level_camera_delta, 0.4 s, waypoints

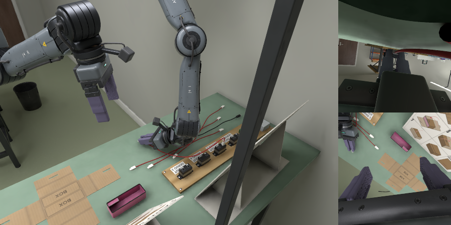R -151 337 480, 16 99 -5, -3 -5 -100, 94. L -100 685 719, -81 49 34, -39 0 -92, 11. Base. Camera 708, 1 60 80, 100 -2 0

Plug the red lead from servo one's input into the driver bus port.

R500500500500500500500 L540447510484507479489 B500500500
